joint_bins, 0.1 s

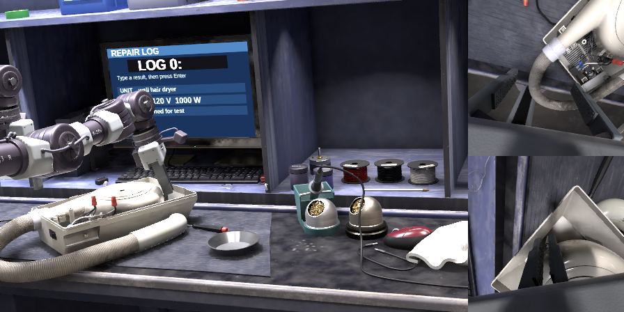R joints 75 7 -12 26 9 -93 55, 749 -326 980, 12 -22 -97, -92 -39 -2, 11. L joints 134 -14 -134 83 -37 48 -167, 508 -80 1078, 0 0 -100, 0 -100 0, 104. Torso joints 735. Camera -829 -1184 1507, 89 38 -24, 37 -92 -10

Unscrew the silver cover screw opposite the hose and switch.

129 128 128 127 128 128 128 0 128 128 128 128 128 128 128 255 128
